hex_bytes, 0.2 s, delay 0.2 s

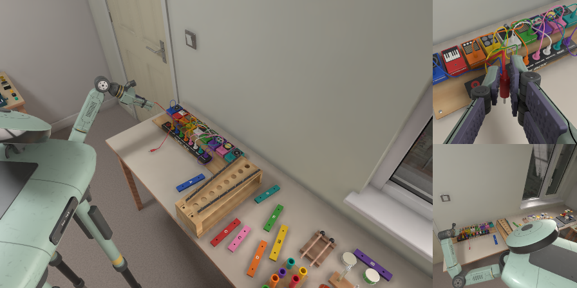R -354 845 1165, 76 62 19, 24 -1 -97, 11. Base. Camera 1108, -1 70 72, 100 1 0

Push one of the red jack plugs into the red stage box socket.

80E6B4A4E84C7B77A8F08800800800
